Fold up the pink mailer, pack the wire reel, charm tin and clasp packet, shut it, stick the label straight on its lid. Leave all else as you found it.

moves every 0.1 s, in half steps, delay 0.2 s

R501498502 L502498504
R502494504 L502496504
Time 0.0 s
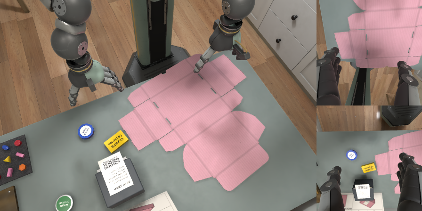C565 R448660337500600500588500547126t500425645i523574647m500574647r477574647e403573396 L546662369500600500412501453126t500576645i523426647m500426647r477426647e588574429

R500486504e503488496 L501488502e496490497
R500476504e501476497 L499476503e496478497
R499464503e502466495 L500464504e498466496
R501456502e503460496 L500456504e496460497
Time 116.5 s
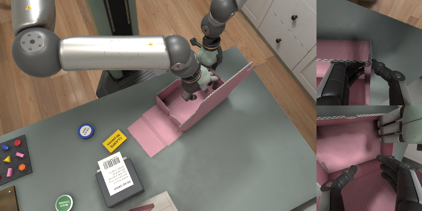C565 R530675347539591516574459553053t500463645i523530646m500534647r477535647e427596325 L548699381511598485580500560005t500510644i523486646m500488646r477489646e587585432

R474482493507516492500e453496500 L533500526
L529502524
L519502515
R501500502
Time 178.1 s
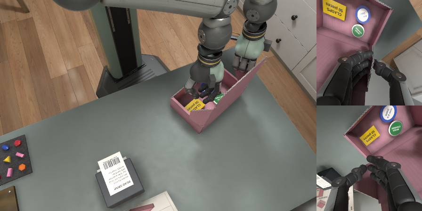C565 R531662336502598482599501514000t500486645i523504646m500504647r477506647e463561337 L568662363516598492550499587000t500512644i523499644m500497645r477494646e584563430

Rt500506500
Lt500475486m500513493r500515493
Rt500505498i500498500m500497499r500497499
Rt500503498r500498499
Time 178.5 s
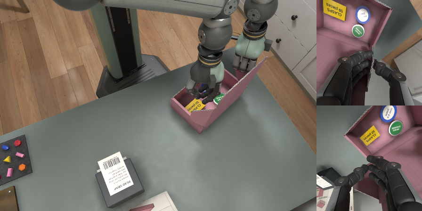C565 R531662336502598482599501514000t500490645i523504646m500505647r477504647e463561337 L568662363516598492550499587000t500512644i523499644m500497645r477494646e584563431

R496498502 L496498500
hold
R496498500t500503499
hold
hold
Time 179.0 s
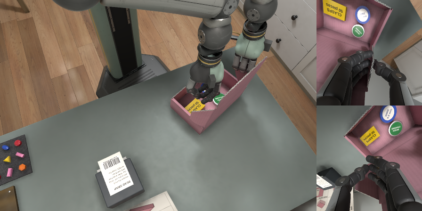C565 R530662336502598482599501514000t500491645i523502646m500506647r477502646e463561337 L568662363516598492550499587000t500512644i523499644m500497645r477494647e584563430

R491498500500476500500i500501500 L503496507498522501500t500481491i500510495m500510495r500512495
R483498497500454500500t500496500i500508501m500504500r500508502 L509496514498546501500t500493497i500503498m500504498r500504498
R480498496501446497500t500483500i500521501m500515500r500519501 L511498514500554500500t500501500i500499500m500499500r500500499
R480498496501446497500t500476500i500525501m500520500r500522501 L511498514500554500500r500499500
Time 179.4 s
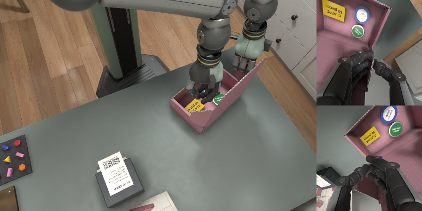C565 R529662335504598482597501526000t500491645i523502646m500506647r477503646e459560335 L569662363514598489560500580000t500512644i523499644m500497645r477494647e586563434

R480500492500446500500t500478500i500519500m500523500r500523500e468486489 L511498513500554500500i500499500m500499500
R484500490500446500500i500515499m500516499 L512498512500552500500t500500499i500499500m500499500r500499500
R486498489502446499500r500510499 L515498508498552501500t500502500i500497500m500497500r500497500e509488522
R486498489502446499500 L517498507498554501500t500507500i500490501m500490500r500491499e509490522
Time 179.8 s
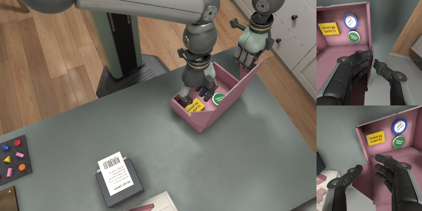C565 R526662334511598486578500563039t500470645i523526647m500527648r477527647e451558332 L571662366509598485587500549002t500514644i523497644m500495645r477492647e590562441

R485494487500446500500 L514494506500554500500t500512500i500484502m500486501r500486499
R487486486500448500500 L514486506500552500500t500514501i500482502m500484501r500486500
R489454487502452499500 L515450504499546498500t500514500i500483501m500485501r500487500
R495424489499456498500 L512412501499540498500t500513501i500485501m500486501r500488501
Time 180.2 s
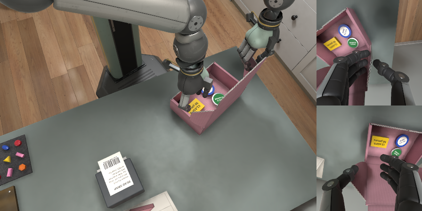C565 R523661331516598492546500589050t500466645i523533646m500533647r477533646e445555330 L575661367501598482599501511019t500522644i523486645m500484646r477482646e592559446

R494434492498454496500e480458510 L503400505500540496500t500513500i500486500m500487500r500488500
R490464494496450497500 L498406510500544491500t500513500i500487500m500488500r500488500
R491482491496448497500 L494418505503546488500t500513500i500488500m500488500r500488500e478444500
R495488489496446497500 L490430494506548488500t500510500i500490500m500490500r500490500e470446484
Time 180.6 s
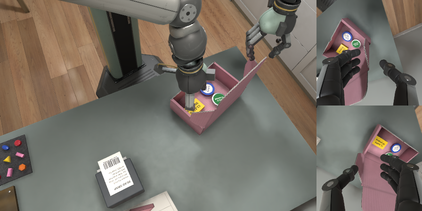C565 R522648328520598498511500599050t500466645i523533646m500533647r477533646e438547332 L577643368498598482598498478051t500536645i523468646m500468646r477468647e591549452

R495488489496446497500 L483446466506548490500t500506500
R492490493496446497500 L475464439510546493500t500502500
R491492491496446495500e491506495 L470480419513544494500t500499500
R493492490496446495500e493510495 L466494407513540496500
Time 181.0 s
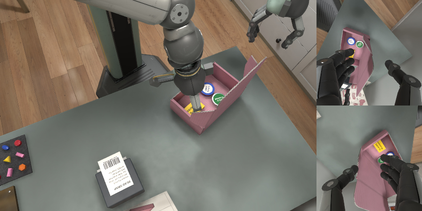C565 R521646327521598503476503597050t500465645i523533646m500533647r477533646e437545332 L575631365499599485585493448071t500547645i523458646m500458646r477457647e585540448

R493494490496446497500 L465500399514538497500
R492492493496446497500e504504500 L467500409513536496500
R496492495496446495500e503508496 L477496444507524497500
R494492496496446495500e506504499
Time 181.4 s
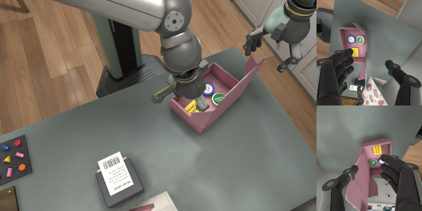C565 R520645324521597508439506579050t500465645i523533646m500533647r477533646e435545332 L569629346499600497565499424072t500546645i523456646m500456646r477456647e567540423

R496492497496446497500e511508499 L503496505
R499492498496446497500e516506501
R497496495496446495500e519504502
R496498491496446495500e521508501
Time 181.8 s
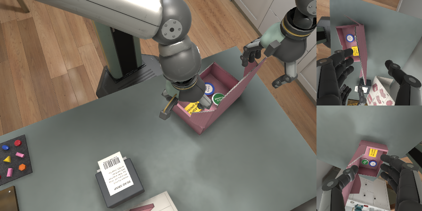C565 R518643323519597514412510547050t500465645i523533646m500533647r477533646e435546331 L566628338500600501556501417072t500546645i523456646m500456646r477456647e556542413

R494498492496446497500e524506504
R496502495496448497500e527504505
R502520499496454497500e529518499
R504536500496462497500e530526499
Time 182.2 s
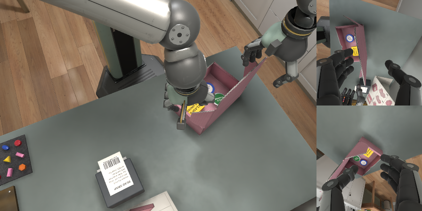C565 R518643321515597519401514508050t500465645i523533646m500533647r477533646e438546332 L566628338500600500556500417072t500546645i523456646m500456646r477456647e556542413

R503526501497478499500
hold
R499498503
hold
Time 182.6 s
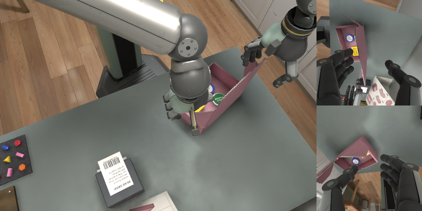C565 R518649320511597520403515479050t500465645i523533646m500533647r477533646e443549332 L566628338500600500557500417072t500546645i523456646m500456646r477456647e556542413

hold
hold
L503500505
R502498504
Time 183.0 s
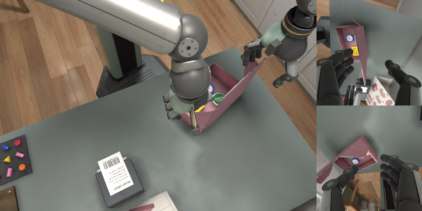C565 R518648320511597520403515480050t500465645i523533646m500533647r477533646e443549332 L566628338500600500557500417072t500546645i523456646m500456646r477456647e556542413

L501500506
hold
hold
hold
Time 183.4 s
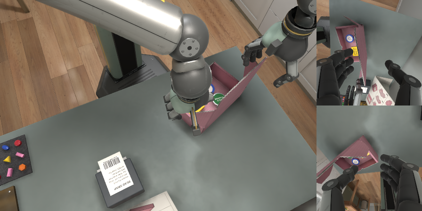C565 R518648320511597520403515480050t500465645i523533646m500533647r477533646e443549332 L567628338500600500557500417072t500546645i523456646m500456646r477456647e557542414

R525500465500482500500e554524510 L513498496500482500500
R547500437500466500500 L523498489500466500500
R540502458500476500500 L520502490500476500500
R516498488
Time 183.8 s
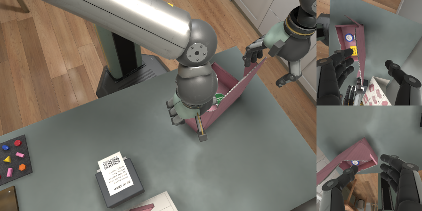C565 R522648315509597521405515471050t500465645i523533646m500533647r477533646e447551333 L568628337500600500564500423072t500546645i523456646m500456646r477456647e556543413

hold
R494494505499500498500
hold
hold
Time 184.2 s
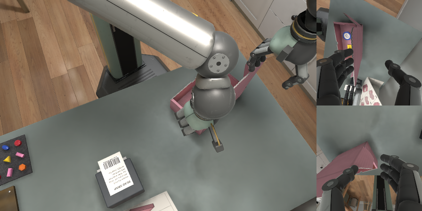C565 R525648311508597521408515464050t500465645i523533646m500533647r477533646e456553336 L570628336500600500569500428072t500546645i523456646m500456646r477456647e555544411

hold
R501500502 L502502504
R499500503 L502502504
hold
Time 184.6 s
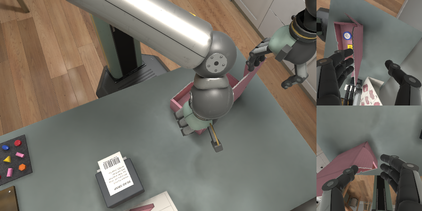C565 R525649311508597522408516464050t500465645i523533646m500533647r477533646e456553336 L570628336500600500569500428072t500546645i523456646m500456646r477456647e555545411

hold
hold
hold
L501508502
L501518502500498500500
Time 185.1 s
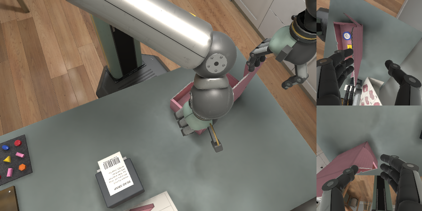C565 R525649311508597521408516464050t500465645i523533646m500533647r477533646e456553336 L570629336500600500569500428072t500546645i523456646m500456646r477456647e555545411

L501526502
L500526504
L500516504
hold
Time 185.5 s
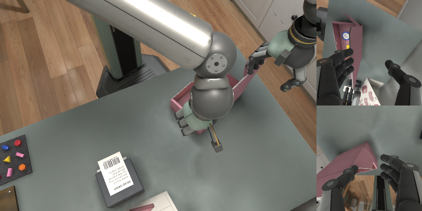C565 R525649311508597521408516464050t500465645i523533646m500533647r477533646e456553336 L571632335500600500570500428072t500546645i523456646m500456646r477456646e556547410

Li500500501
hold
L496514506m500500501
L477514527
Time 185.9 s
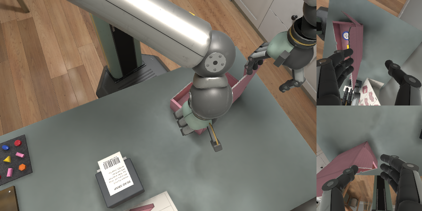C565 R525649311508597521408516464050t500465645i523533646m500533647r477533646e456554336 L571632336499600501570502428072t500546645i523456646m500456646r477456646e555548409

L458512547496500497500
L451516555i500500501m500500501
L454522551
L461526543e531496527
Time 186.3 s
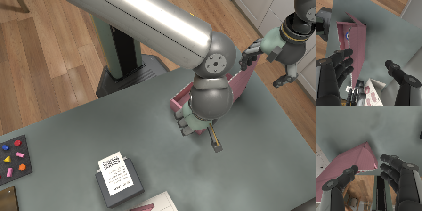C565 R525649311508597521408516464050t500465645i523533646m500533647r477533646e456554336 L564633342499600501570502428073t500546645i523455646m500455646r477455646e563544417

L468530535i500502501r500502500
L473538531m500502501
L476540527i500501500m500501500
L482542522
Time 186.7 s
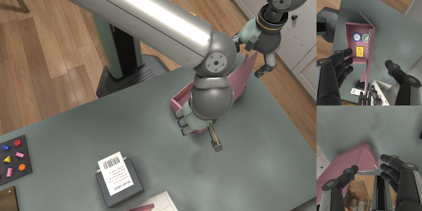C565 R525649311508597522408516464050t500465645i523533646m500533647r477533646e456554336 L556639350500600501570501428073t500546645i523456647m500455647r477456647e569544422

L487544515
L493530508
L497510504
hold
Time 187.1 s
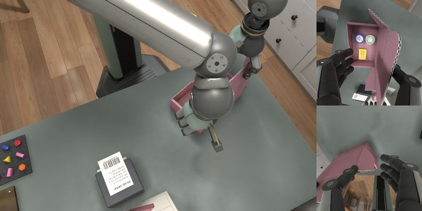C565 R525649311508597521408515464050t500465645i523533646m500533647r477533646e456553336 L553648354500600500570500428072t500546645i523456647m500456647r477456647e571549422

hold
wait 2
L499496503
L497494504
hold
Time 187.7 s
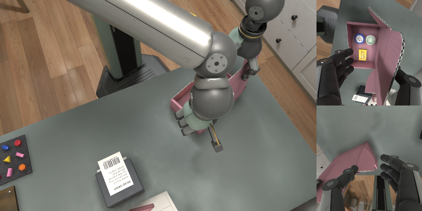C565 R525649311508597521408515464050t500465645i523533646m500533647r477533646e456553336 L553649354500600500570500428072t500546645i523456647m500456647r477456647e571549422

hold
L497492504
L496458502
L500420500t500499500
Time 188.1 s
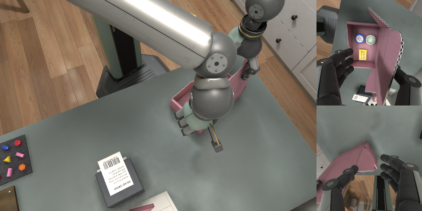C565 R525649311508597521408515464050t500465645i523533646m500533647r477533646e456553336 L553648354500600500570500428072t500546645i523456647m500456647r477456647e571548422

L510410493
L520424481
L540456458
L559484438t500501500
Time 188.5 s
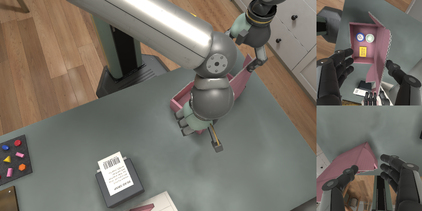C565 R525649311508597521408515464050t500465645i523533646m500533647r477533646e456553336 L554634353500600500570500428072t500546645i523456647m500456647r477456647e569541424

L568498429t500501500
L563498436
L538494464
L510494493
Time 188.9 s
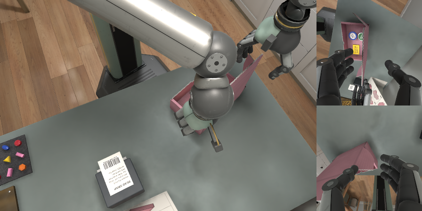C565 R526649311508597521408515464050t500465645i523533646m500533647r477533646e456553336 L567629339499600501570501428072t500546645i523456647m500456647r477456647e557545412

hold
hold
hold
hold
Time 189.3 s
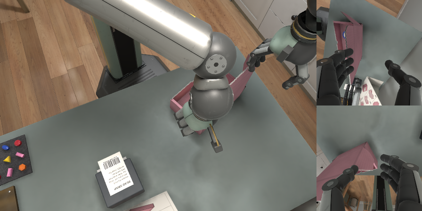C565 R525649311508597521408516464050t500465645i523533646m500533647r477533646e456553336 L570628336500600500570500428072t500546645i523456647m500456647r477456647e555546411

L499502503
L499502503
hold
hold
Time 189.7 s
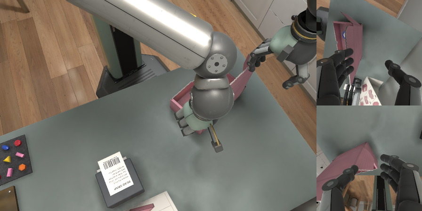C565 R525649311508597522408515464050t500465645i523533646m500533647r477533646e456553336 L570628335500600500570500428072t500546645i523456647m500456647r477456647e555546410

hold
hold
L492510515
L485520523
L489524519
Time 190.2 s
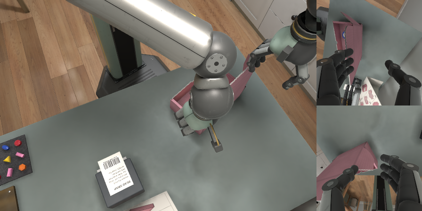C565 R525649311508597521408516464050t500465645i523533646m500533647r477533646e456553336 L570629336500600500570500428072t500546645i523456647m500456647r477456647e556546411

L495524509
L497516504e497508493
hold
hold
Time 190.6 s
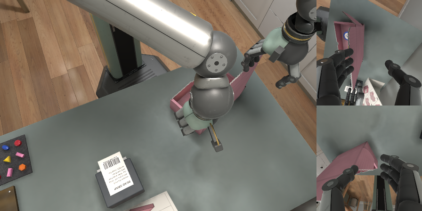C565 R525649311508597521408516464050t500465645i523533646m500533647r477533646e456553336 L568632339499600500570501428073t500546645i523457647m500455646r477456647e559546413

hold
L487514515
L469514533m500503502
L459518544m500504502
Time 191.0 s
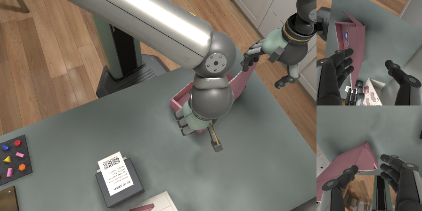C565 R525649311508597521408516464050t500465645i523533646m500533647r477533646e456553336 L568633339499600501570502428075t500546645i523457647m500454645r477456647e559545413

L457522545496498497500m500505502
L462526541m500507502
L467530534m500508502
L472538529m500508502
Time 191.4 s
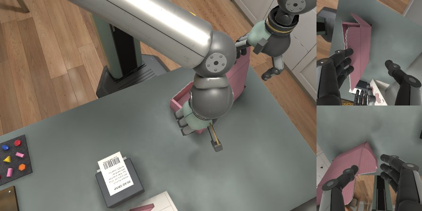C565 R525649311508597521408516464050t500465645i523533646m500533647r477533646e456553336 L559635348499600501570501429076t500546645i523457647m500452646r477456647e567544420

L475546526m500508501
L483552519m500509501
L490554512i500499500
L496536506m500508500
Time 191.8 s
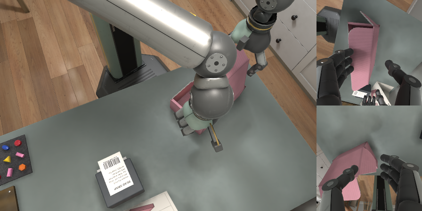C565 R525649311508597521408515464050t500465645i523533646m500533647r477533646e456553336 L554642353499600501570501429074t500546645i523457647m500454647r477456647e571546422

Li500498500m500508499
L499502503i500497500
Li500496500
L501502502t500498500i500501500m500502499r500502500
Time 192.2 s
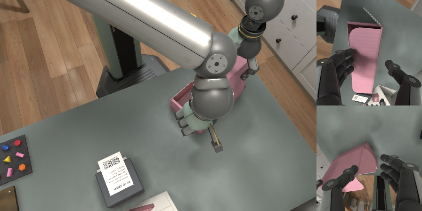C565 R525649311508597522408515464050t500465645i523533646m500533647r477533646e456553336 L553649354499600500570501429072t500546645i523459646m500457648r477457647e572550422

L502510499496500497500t500495500i500505500m500499499r500505500
L505520497493500495500t500491500i500509501m500498499r500508500e498506496
L506524495492500493500t500489500i500512501r500499500
L508522494492500493500t500488500i500512501r500498500
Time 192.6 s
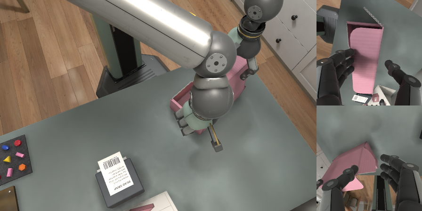C565 R525649311508597521408516464050t500465645i523533646m500533647r477533646e456553336 L553650354501600499570499429069t500544645i523460646m500457647r477459647e572550422

L508520494492500493500t500488500i500512500m500499500r500496500
L510518493493500495500t500501500i500513500
L510518493i500513499
L511518490501500502500i500514499
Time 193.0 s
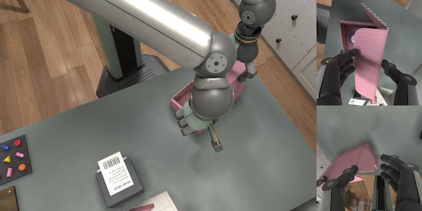C565 R525649311508597521408516464050t500465645i523533646m500533647r477533646e456553336 L555655352506600494570492429060t500533645i523469647m500456646r477458647e573552421

L511516490504500505500t500489498i500503498m500505500r500505500
L511516490504500505500t500490499i500498499m500503500r500503500
L510514493504500503500
L506514495504500503500
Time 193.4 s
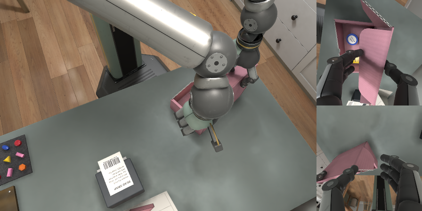C565 R525649311508597521408515464050t500465645i523533646m500533647r477533646e456553336 L557658350504600496570494429058t500533645i523477646m500457646r477460647e572555419

L505512496
L505510497t500496499i500504500m500503500r500503500
L507510497
L507510497m500503500r500503500
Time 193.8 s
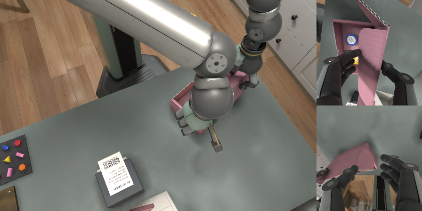C565 R525649311508597521408516464050t500465645i523533646m500533647r477533646e456553336 L558660349502600498570497429052t500528644i523474646m500458646r477461647e570557417

L505508497t500497500i500504500m500503500r500503500
L504508498t500497500
L505506497t500497500i500504500m500502500
L505506497t500497500i500504500m500502500r500502500
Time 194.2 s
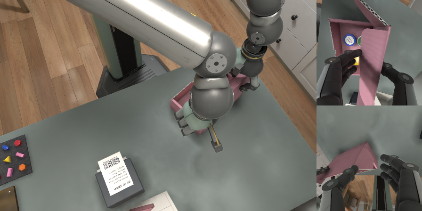C565 R525649311508597521408516464050t500465645i523533646m500533647r477533646e456553336 L559662348502600498570497429045t500525644i523477646m500462647r477464647e570558416

Lt500497500i500504500m500502500r500502500
Lt500497500i500504500m500502500r500503500
Lt500496499i500505499m500503499
Lt500495499i500505499m500503500r500503499
